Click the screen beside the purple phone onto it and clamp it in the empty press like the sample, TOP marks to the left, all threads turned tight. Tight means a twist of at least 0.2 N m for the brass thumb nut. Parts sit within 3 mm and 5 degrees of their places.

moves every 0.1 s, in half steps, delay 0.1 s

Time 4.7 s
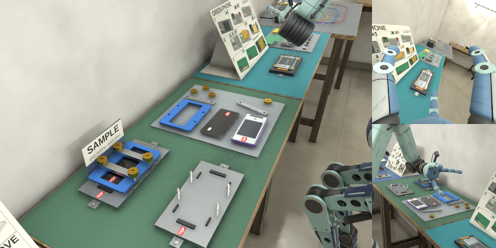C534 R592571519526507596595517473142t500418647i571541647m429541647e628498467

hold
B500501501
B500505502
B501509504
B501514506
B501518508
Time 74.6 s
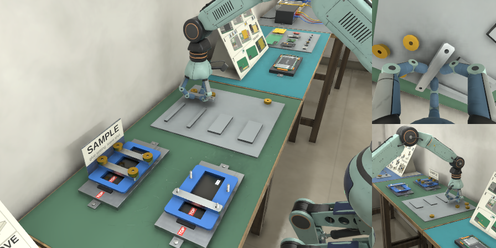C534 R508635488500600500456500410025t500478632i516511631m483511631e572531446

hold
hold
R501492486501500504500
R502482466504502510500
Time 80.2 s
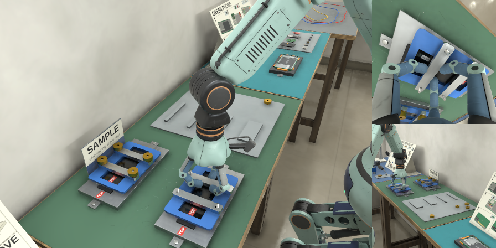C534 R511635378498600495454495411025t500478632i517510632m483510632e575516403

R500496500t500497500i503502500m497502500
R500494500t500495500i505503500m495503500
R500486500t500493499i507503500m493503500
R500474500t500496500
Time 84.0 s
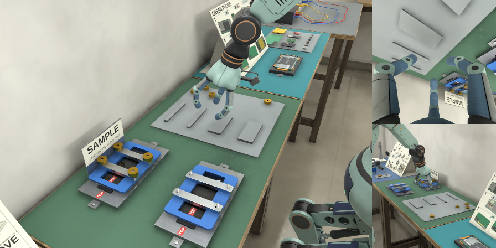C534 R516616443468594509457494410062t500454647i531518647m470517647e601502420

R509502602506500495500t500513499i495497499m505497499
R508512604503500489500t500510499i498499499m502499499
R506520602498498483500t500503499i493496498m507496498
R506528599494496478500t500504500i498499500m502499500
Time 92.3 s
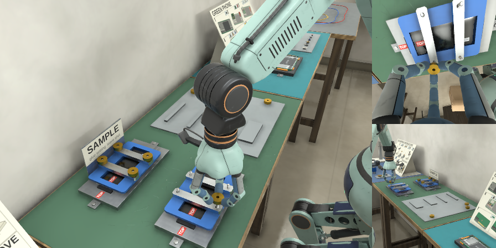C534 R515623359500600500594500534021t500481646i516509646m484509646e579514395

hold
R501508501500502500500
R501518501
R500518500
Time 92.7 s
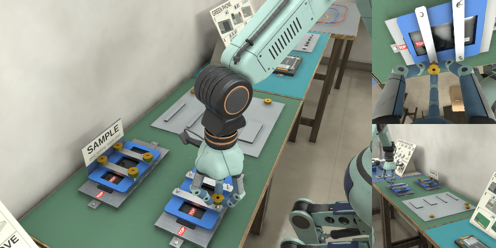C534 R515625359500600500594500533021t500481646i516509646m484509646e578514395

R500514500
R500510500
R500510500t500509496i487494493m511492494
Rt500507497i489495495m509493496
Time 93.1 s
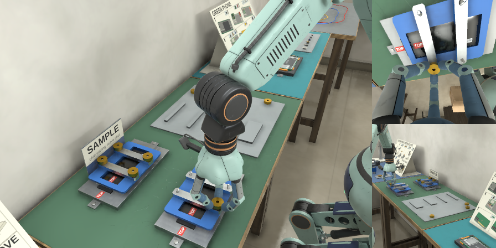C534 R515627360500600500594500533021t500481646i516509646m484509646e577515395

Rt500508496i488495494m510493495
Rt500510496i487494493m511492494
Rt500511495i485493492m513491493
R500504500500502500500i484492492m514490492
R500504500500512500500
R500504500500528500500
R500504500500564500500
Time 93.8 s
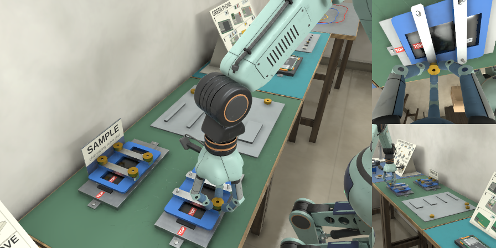C534 R515627360500600500595500530021t500481645i516509646m484509646e577515395

R500504500500600500500
R500504500500616500500
R500504500500620500500
R500504500500620500500
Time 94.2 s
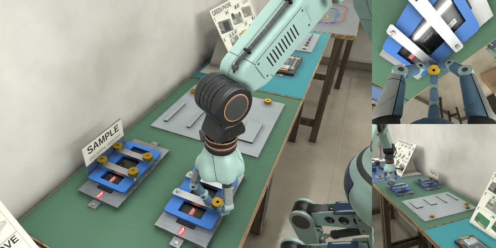C534 R515628360500600500594500467021t500481645i516508646m484509646e577515395

R500504500501620499500
R500504500501620499500
R500504500500620500500
R500504500500620500500
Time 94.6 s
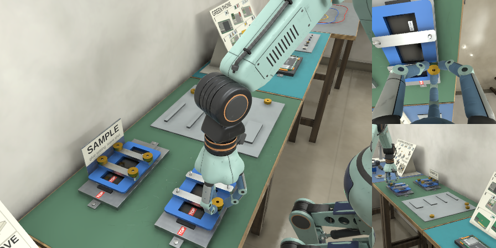C534 R515628359500600500534500406021t500481645i516508646m484509646e577515395

R500504500500620500500
R500504500501620499500
R500504500500620500500
R501504499500620500500
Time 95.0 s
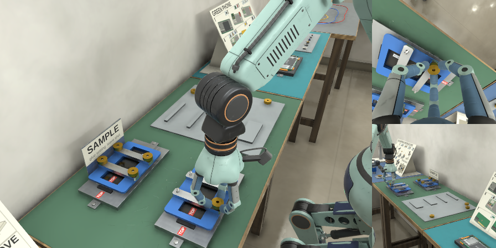C534 R515628359500600500448500415021t500481645i516508646m484509646e577515395

R503504500500618500500i485494493
R500504500500620500500
R501504499500620500500
R501504499500618500500
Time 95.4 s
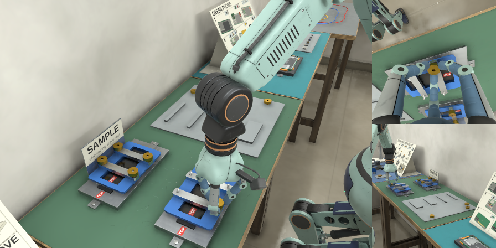C534 R515628360499600500401499487021t500481645i516509646m484509646e577515395

R501504499500620500500
R501504499500620500500
R501504499500620500500
R501504499500622500500
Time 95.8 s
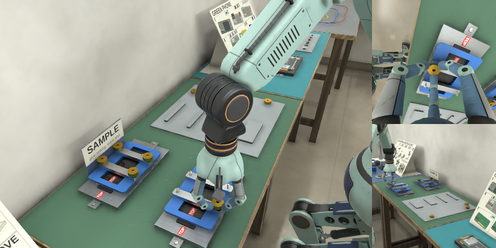C534 R515628360499600500434499576021t500481645i516509646m484509646e577515395

R501504499500622500500
R501504499500620500500
R501502499500618500500
R501502499500620500500
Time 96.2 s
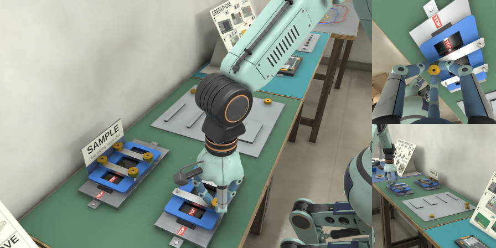C534 R515628360500600500507500600021t500481645i516509646m484509646e577515395

R500504500500610500500t500511495i485492492
R500504500500572500500
R501502499500528500500
hold
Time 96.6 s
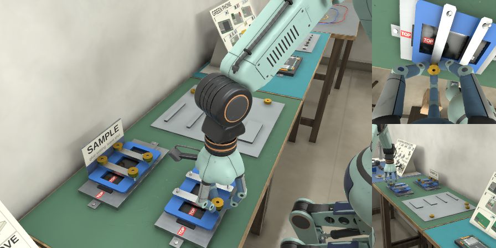C534 R515628360500600500572500569021t500481645i516509646m484509646e577515395

hold
R500500500500490500500t500508497i488495495m510493495
R500498500500472500500t500503499i496498499m504498499
R500498500500436500500t500499500i501500500m499501500
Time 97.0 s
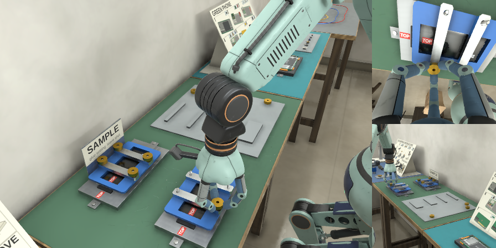C534 R515628360500600500570500572021t500481646i516509646m484509646e577515395

R501498499500400500500t500497500i503501500m498502500
R501498499499384499500
R499500499499382499500
R497500500500382500500t500501499
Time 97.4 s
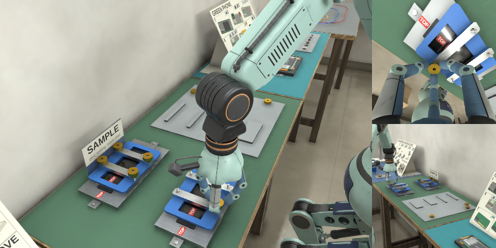C534 R515627359500600500514500599027t500478646i519511646m482510646e577515395

R500500500500382500500
R500500500500382500500t500501500
R500500500500380500500t500499501i501500500m499501500
R500500500500382500500
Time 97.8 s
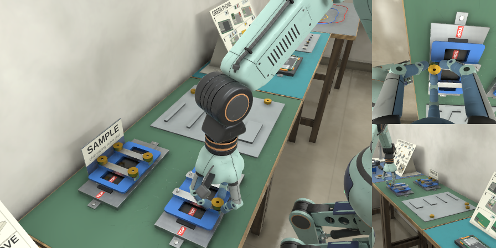C534 R515627359500600500433500574027t500479645i519511646m481511646e577515395

R500500500499382499500i501501500m499501500
R500500500499380499500t500499500m499501500
R500500500500382500500t500498500
R500500500500382500500m499500500
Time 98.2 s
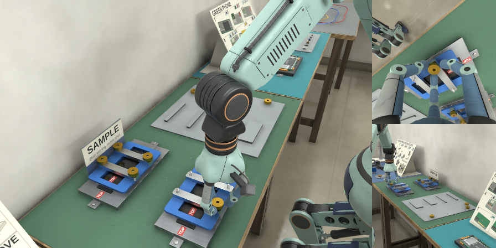C534 R515627359500600500401500483030t500478646i520511646m480512646e577515395

R500500500500382500500
R500500500500382500500
R500500500500382500500
R500500500500382500500
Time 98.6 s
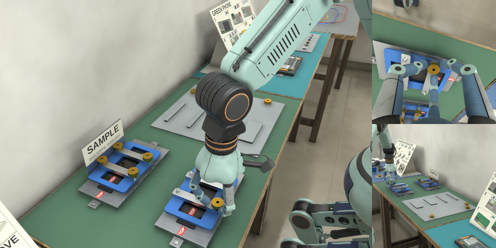C534 R515627359500600500442500419031t500476646i520511646m480512646e577515395

R500500500500382500500
R500500500500382500500
R500500500500382500500
R500500500500382500500
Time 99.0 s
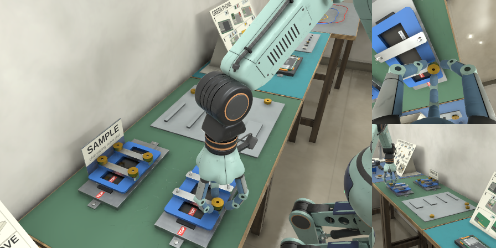C534 R515627359500600500537500407031t500476646i520511646m480512646e577515395

R500500500500380500500
R500500500500380500500
R500500500500382500500
R500500500500382500500
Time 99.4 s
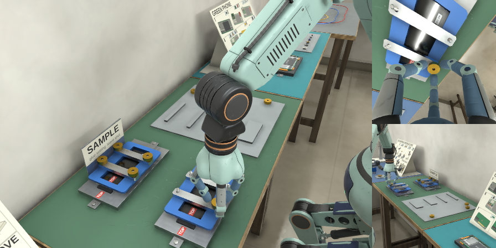C534 R515627359500600500592500460031t500476646i520511646m480512646e577515395

R500500500500390500500
R500500500500432500500
R500500500500474500500
hold
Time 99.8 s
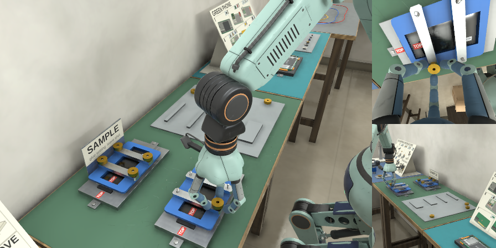C534 R515627359500600500595500531031t500476646i520511646m480512646e577515395

hold
R500502500500502500500t500505500i496498500m504498500
R500502500500504500500t500509500
Rt500504500i496498500m504498500
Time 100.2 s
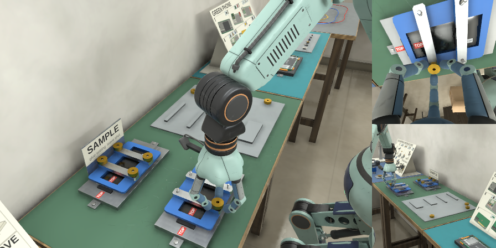C534 R515627359500600500594500533027t500479646i519511646m481511646e577515395

R500500500500504500500t500498500i500501500m504498500
R500500500500512500500t500501500i499499500m501499500
R500500500500524500500t500507498i493496497m506496497
R500502500500558500500t500511496i487493494m511493494
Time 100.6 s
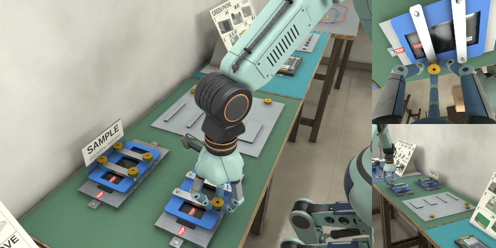C534 R515627359500600500596500526024t500480647i518510647m483510647e577515395

R500502500500590500500m511493494
R500500500500606500500t500510496i487493494m511493494
R500500500500610500500t500511495i486493493m513492493
R500500500500610500500t500513494i484492492m514491492
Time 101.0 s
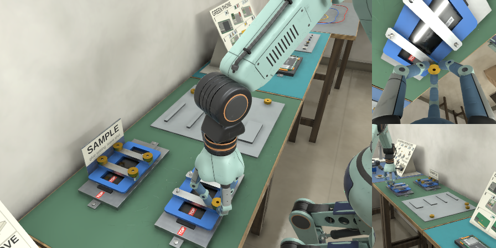C534 R515627359500600500592500461021t500481647i517509646m484509646e577515395

R500500500500610500500m515491492
R501500499501610499500
R501500499501610499500t500513494
R500500500500612500500
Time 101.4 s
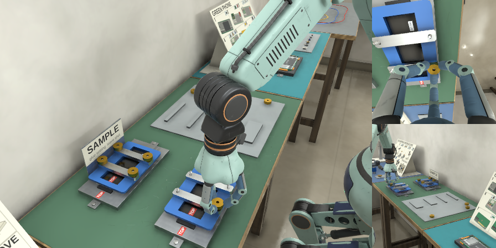C534 R515628359500600500534500406021t500481646i516509646m484509646e577515395

R500500500501610501500
R501500499500608500500
R501500499500610500500
R500498500500610500500
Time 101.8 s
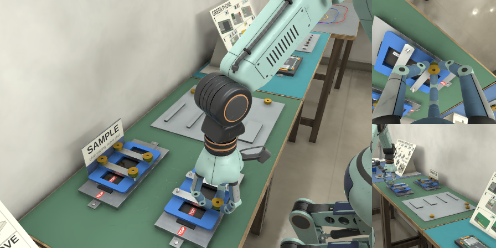C534 R515628360500600500453500412021t500482646i516510646m484509646e577515395

R501498499500610500500
R501500499500610500500
R500500500500610500500
R500498500500610500500
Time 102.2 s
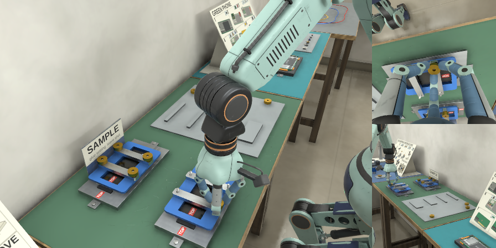C534 R515628360500600500401500484021t500482646i516510646m484509646e577515395

R501498499501610501500
R501500499501610501500
R500500500500610500500
R500498500500612500500
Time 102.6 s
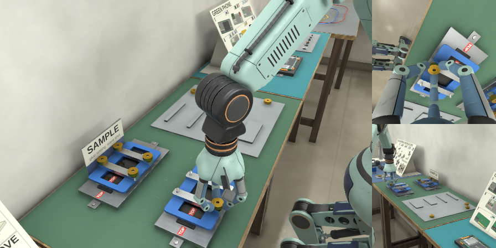C534 R515628360500600500415500553021t500482646i516510646m484509646e577515395

R500498500500610500500
R500500500500608500500
R500500500501610501500
R500498500501610501500
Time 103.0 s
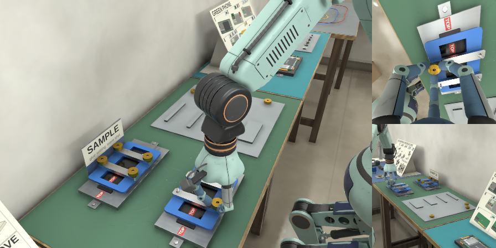C534 R515628360500600500492500600021t500482646i516510646m484509646e577515395

R500498500500610500500
R500498500500608500500
R500498500500604500500
R500498500501566501500
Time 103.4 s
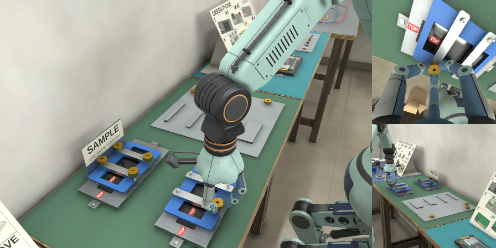C534 R515628359500600500567500574021t500482646i516510646m484509646e577515395

Ri485491491m516492491
R501498499500504500500
Rt499511495i487492493m514493493
Rm513493493
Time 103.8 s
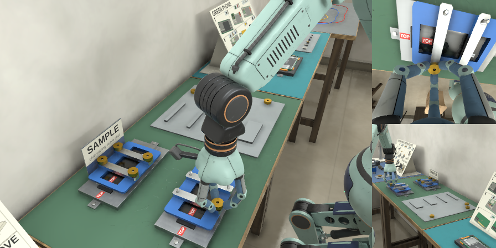C534 R515628359500600500574500567021t500482646i516510646m485510646e577515395

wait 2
R500498500500488500500t500506498i493496497m507496497
R500498500500472500500t500499500i499500500m501500500
R500498500500438500500t500498500i502501500m498501500
R500500500500408500500t500496500i504501500m497502500
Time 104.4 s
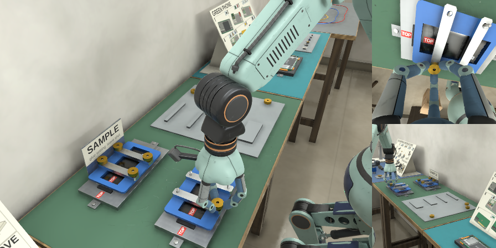C534 R515628359500600500567500574023t500481647i517511647m484510647e577515395

R500500500500394500500
R500500500499390499500
R500500500499388499500t500499500m499501500
R501502501500390500500t500499500
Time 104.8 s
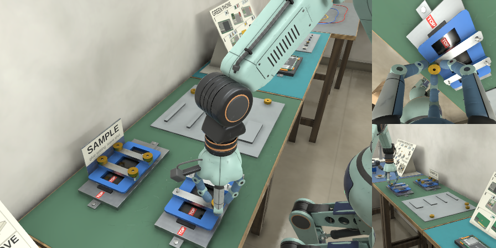C534 R515627359500600500499500600030t500477647i520512647m481511647e577515395

R501500501500390500500m499500500
R500500500499390499500m499500500
R500500500499390499500
R500500500500390500500
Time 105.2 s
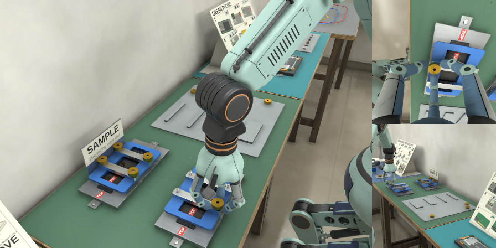C534 R515627359500600500425500567031t500476647i521512647m480512647e577515395

R500500500500390500500
R500500500500392500500
R500500500500390500500
R500500500500388500500
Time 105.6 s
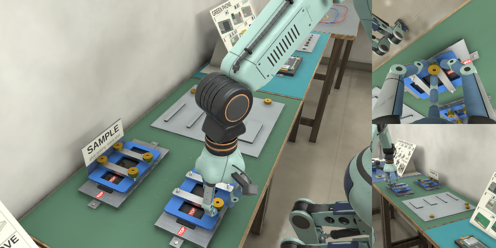C534 R515627359500600500400500491031t500476647i521512647m480512647e577515395

R500500500499392499500
R500500500499392499500
R500500500500388500500
R500500500500390500500
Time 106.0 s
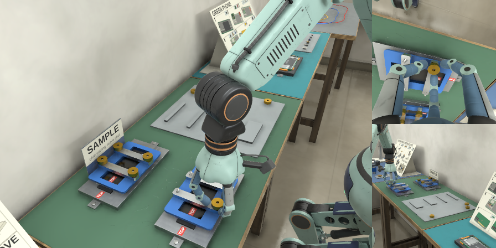C534 R515627359500600499440500420031t500476647i521512647m480512647e577515395

R500500500500390500500
R500500500500390500500
R500500500500388500500
R500500500500390500500
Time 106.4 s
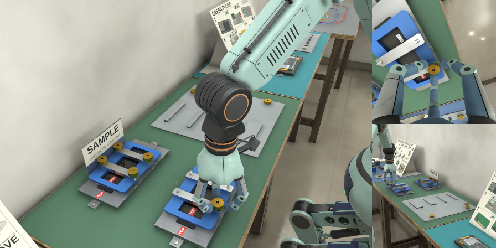C534 R515627359500600500518500402031t500476647i521512647m480512647e577515395

R500500500500390500500
R500500500500390500500
R500500500500392500500
R500500500500390500500
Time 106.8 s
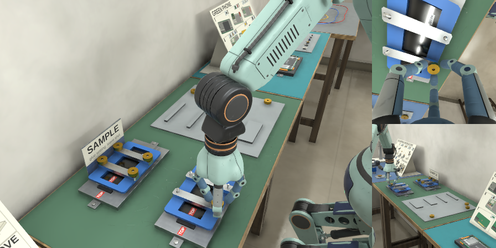C534 R515627360500600500590500456031t500476647i521512647m480512647e577515395

R500500500500390500500
R500500500499396499500
R500500500499436499500
R500500500500478500500
